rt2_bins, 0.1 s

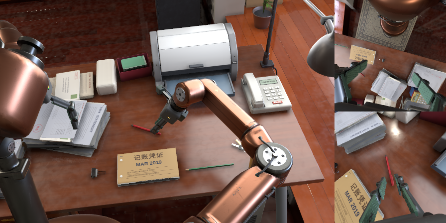R 733 -231 790, 26 45 -85, 87 -49 0, 30. L 494 58 1100, 0 0 -100, 0 100 0, 138. Camera -160 -258 1810, 69 -1 -73, -9 -99 -7

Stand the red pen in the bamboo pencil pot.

0 128 128 124 128 128 128 200 128 128 128 128 128 128 0
